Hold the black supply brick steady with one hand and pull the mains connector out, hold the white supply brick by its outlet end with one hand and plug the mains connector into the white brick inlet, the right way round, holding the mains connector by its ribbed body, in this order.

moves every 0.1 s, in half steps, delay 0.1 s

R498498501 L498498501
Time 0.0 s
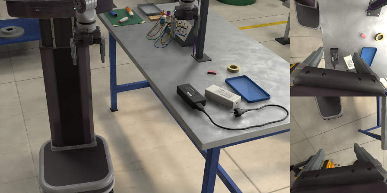C532 R454670581500600499597500523094e416563611 L550676662500600500598500522094e518557666

R498502501 L496502501
R497512503e500514500 L497510503e501514502
R497524503e501526502 L497524503e501528502
R497536503e501538502 L498536501e500540500
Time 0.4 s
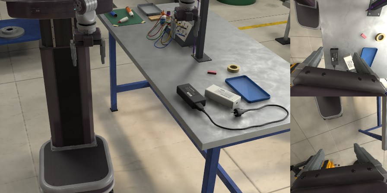C532 R454673581500600499597500523094e416565611 L550679662500600500598500522094e519560666

R498546501e502546499 L498546501e504548499
R498554501e503552497 L498554501e506554500
R498552501e504550499 L498550501e506552500
R498542501e500544500 L498542501e500544500
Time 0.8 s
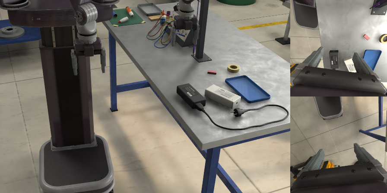C532 R454682581500600499597500523094e417573611 L550689662500600500598500522094e519568666

R497540503e501544502 L497540503e500544500
R497542503e501544502 L497542503e501546502
R497544503e500546500 L499542502e500546500
R498544501e500546500 L498542501e500546500
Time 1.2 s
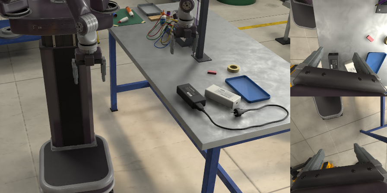C532 R454693581500600499597500523094e417585611 L550699662500600500598500522094e519580666

R498546501e500548500 L498544501e502546499
R498542501e500544500 L498542501e502544499
R496540501e500542500 L498540501e500544500
R498540501e500542500 L498540501e500544500
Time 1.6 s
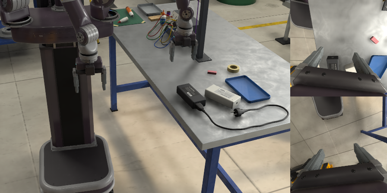C532 R454702581500600499597500523094e417594611 L550709662500600500598500522094e519589666

R499538502e501542502 L497538503e500542500
R499532502e499536502 L497530503e496536501
R498518501e497524503 L498518501e494524502
R496506501 L498506501
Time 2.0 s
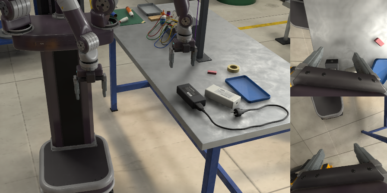C532 R454709581500600499597500523094e416601611 L550715662500600500598500522094e519595666

hold
hold
hold
hold
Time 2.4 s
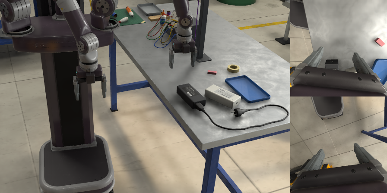C532 R454709581500600499597500523094e416602611 L550715662500600500598500522094e518596666

L503498497500486500500
L508496492499470498500
L518494483499448498500
L527494476498432499500
L530494473498422499500
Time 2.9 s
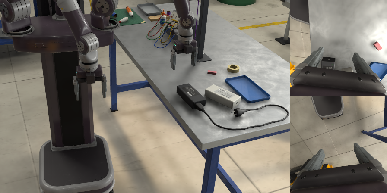C532 R454709581500600499597500523094e416602611 L553715660501600500588500548094e519597664

L530492473498420499500
L530492471498420499500
L530492471498420499500
L530494473498420499500
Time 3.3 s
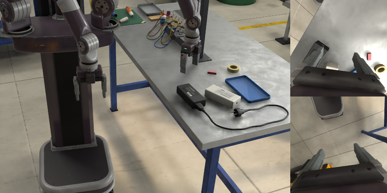C532 R454709581500600499597500523094e416602611 L559714654501600499554500584094e520598661

L530494473496420499500
L530494473496420499500
L530494473496420499500
L530494473496420499500
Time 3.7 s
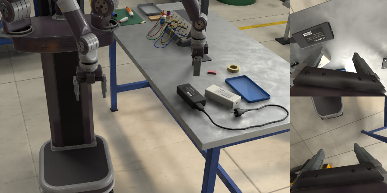C532 R454709581500600499597500523094e416602611 L565713648502600498498502600094e522601658

L528494474496420501500
L530494471496420501500
L530494471496420499500
L528496474496420499500
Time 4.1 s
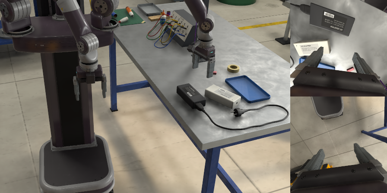C532 R454709581500600499597500523094e416602611 L573712642502600497437504577094e525605655

L530496473496420499500
L530498473496420501500
L530498473496420501500
L530498473496420499500
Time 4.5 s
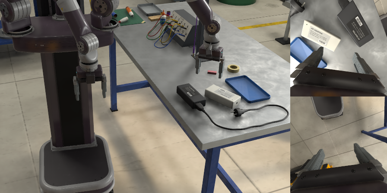C532 R454709581500600499597500523094e416602611 L579712636504600497407504536094e527608652

L530498473494420500500
L530500471494420500500
L532502471494420500500
L530508471494420502500
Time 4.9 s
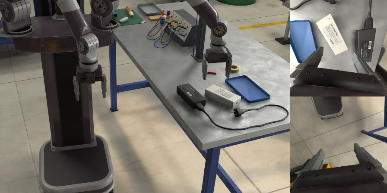C532 R454709581500600499597500523094e416602611 L586712630505600496402504479094e530614650

L528512474494424502500
L522516482496442499500
L513516488498464499500
L505510495498484499500
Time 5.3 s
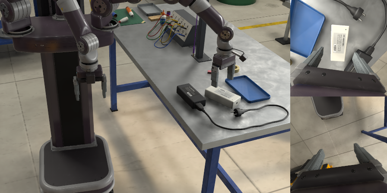C532 R454709581500600499597500523094e416602611 L592715625505600495426501432094e532622647

hold
hold
L498496501500500500500
hold
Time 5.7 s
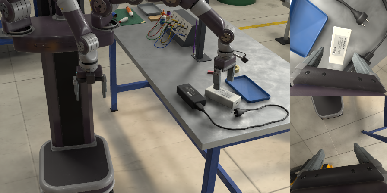C532 R454709581500600499597500523094e416602611 L593716624506600495431500427094e533624647

hold
L497498503
hold
L498504501
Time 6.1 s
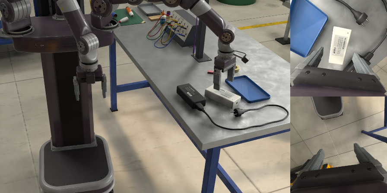C532 R454709581500600499597500523094e416602611 L593716624506600495431500427094e533624647

L499516496
L501532496
L501546496
L499552498
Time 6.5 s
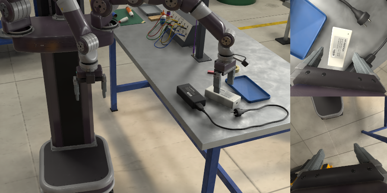C532 R454709581500600499597500523094e416602611 L593723623505600495431500427094e534630646

L499550498
L499540498
L500530500
L498518501
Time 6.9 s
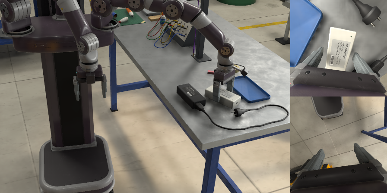C532 R454709581500600499597500523094e416602611 L594732622505600495431500427094e535637645

hold
L498498501
hold
L499496502500500500460
L499498502500500500460
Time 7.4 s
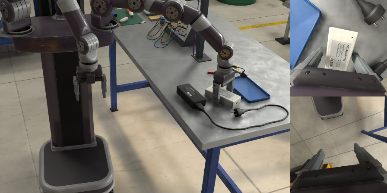C532 R454709581500600499597500523094e416602611 L594733622506600495431500427094e535640645

L498498501500500500460
L496498501499500498490
L496498501499500498490
L496498501500500500490
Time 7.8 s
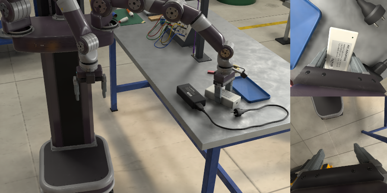C532 R454709581500600499597500523094e416602611 L594733622506600495431500427069e535640645

hold
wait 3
L499484502
L499470502502506499500
L499452502501526498500
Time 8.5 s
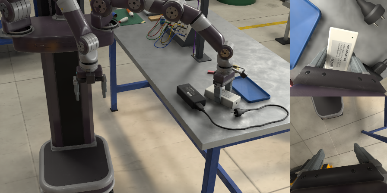C532 R454709581500600499597500523094e416602611 L594732622506600495431500427069e535638645

L493442504503548497500
L492448508503564497500
L492464508504570499500
L494476508506574498500
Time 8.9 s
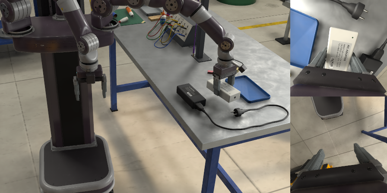C532 R454709581500600499597500523094e416602611 L593723623506600495409503458069e534629646

L494482508506572498500
L494486508504572499500
L492488508504572499500
L492490508504572499500
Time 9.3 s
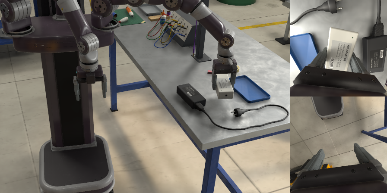C532 R454709581500600499597500523094e416602611 L593721624505600496400505503069e533628646

L492490508504574499500
L492492508504574499500
L492494508504574499500
L492496508504572499500
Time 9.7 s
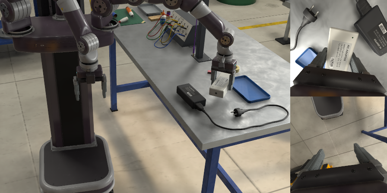C532 R454709581500600499597500523094e416602611 L592720626504600497416505554069e533626647

L492496508504572499500
L492498508504574499500
L492498508502574499500
L494500508502572501500
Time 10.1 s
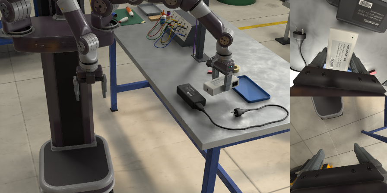C532 R454709581500600499597500523094e416602611 L590721627503600498463503593069e533626647

L494500508502572501500
L492504508502574499500
L492506508502574499500
L492506508502574499500
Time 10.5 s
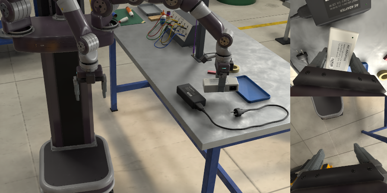C532 R454709581500600499597500523094e416602611 L589722628501600498509502600069e533626648

L492508508502574499500
L492514508502574499500
L492520508502570499500
L493526506502552499500
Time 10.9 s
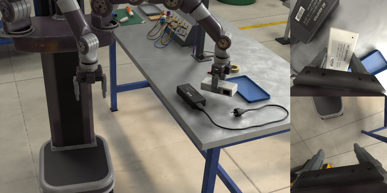C532 R454709581500600499597500523094e416602611 L588725630501600499560500580069e534628648

L495530503500534500500
L498524501500516500500
L499518498500506500519
L499508498
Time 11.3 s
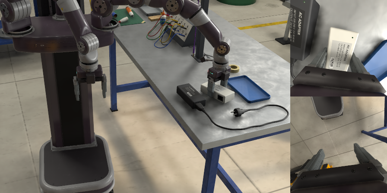C532 R454709581500600499597500523094e416602611 L588732630500600500580500560070e535634648

hold
hold
hold
hold
hold
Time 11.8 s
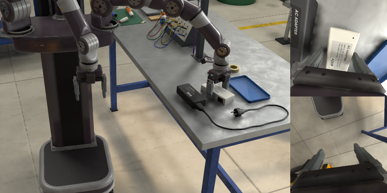C532 R454709581500600499597500523094e416602611 L588734630500600500580500560088e535635647

hold
L496494501
hold
L497496503
L497498503
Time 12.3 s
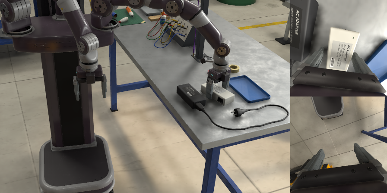C532 R454709581500600499597500523094e416602611 L588733630500600500580500560088e535635648

hold
L496496501
L496484501
L498470501
L498448501
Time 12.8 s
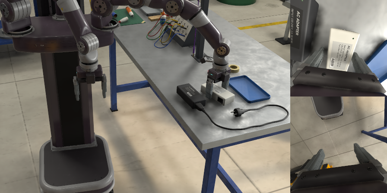C532 R454709581500600499597500523094e416602611 L588732630500600500580500560088e534634648

L499432502
L499436502
L497454503
L496476501
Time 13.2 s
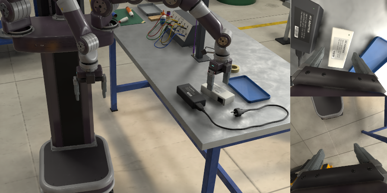C532 R454709581500600499597500523094e416602611 L588721630501600500580500560088e533625648

L498490501
hold
hold
R506498507499488502500 L498498507498502494500
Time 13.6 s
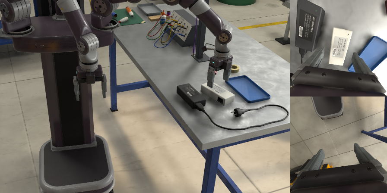C532 R454709581500600499597500523094e416602611 L588718630500600500580500560088e532623648

R518496512498472507494 L499498511497502488500
R532492518497452511500 L501496518494502479500
R542490524493438514496 L500496525492502471500
R547490527492430515500 L501492529491502467500
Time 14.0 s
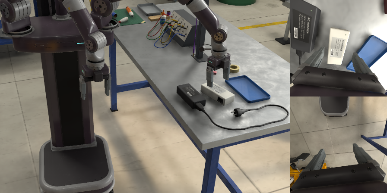C532 R459708583494600497588507546084e419603613 L588718633511599497580493559088e531619650

R548490526490428515495 L503488532493502467500
R550492524487428514500 L501484533493502467500
R554490523486428510496 L499482533495502466500
R554490523484428509500 L498478538495500464500
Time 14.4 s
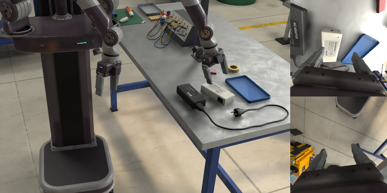C532 R472706589488598482546522586075e429607622 L589716640538592491577474559088e525609656

R554490525483428507496 L494478541495498466500
R556488524482428503500 L488478549497496468500
R558488524482428501496e508502523 L479482551499496471500e490486525
R559488526481428499500 L458496536493502483500e495492526
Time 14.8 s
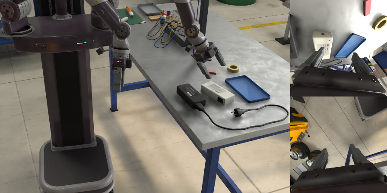C532 R482705593497594467503533594067e432608628 L588713648556582490569460561088e522605660

R559488526481428497495 L441512512487508497500e498498523
R559490528482428494500 L432522485482512511500
R561490527483428492496 L432522469478516518500
R562490529484428488500 L435520457476518519500
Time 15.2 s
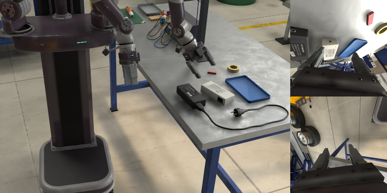C532 R495702599518589458457545578058e433607635 L576715649556580479572466560088e521604664

R562488531486428485496 L440516454478518518500
R561488533488426485500 L447510458479518516500
R559488536490426484496 L453506463479518514500
R557488534493430483500 L457502464481518513500
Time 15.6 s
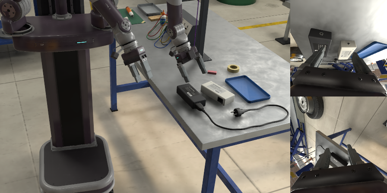C532 R509700605546582466429557541050e432607636 L564718641542581460582484554088e523604665

R554490533495436483500 L457502464482516511500
R554500525498446484500 L462502467484516509500
R553514519499458488500 L467502471486514508500
R539520508500476492500 L480504479489510505500
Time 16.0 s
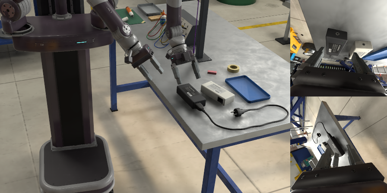C532 R522701612565575489425566503050e435611632 L556719633530578445589497545088e525606666

R525520501501492496497 L488504487493508504500
R512510497501500498497 L492502494
hold
hold
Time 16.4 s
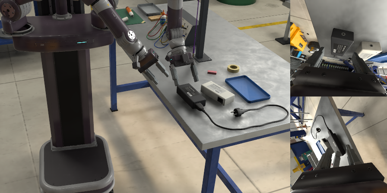C532 R526704612567574491426567500047e438614631 L554720631527577442591500542088e526608666

hold
hold
hold
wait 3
R494496502
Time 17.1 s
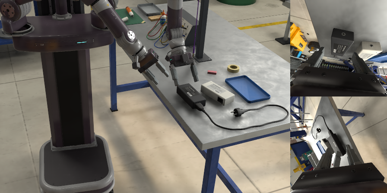C532 R526704612567574491426567501047e437615631 L554720631527577442591500542088e526608666

hold
hold
hold
L501506496
L505516488
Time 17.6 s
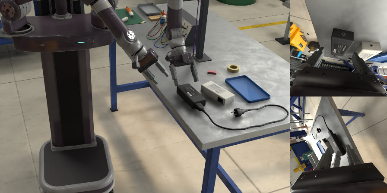C532 R526703612567574491426567501047e437614631 L554720631527577442591500542088e526608666

L510528477
L513536472
L513540472
L512536474
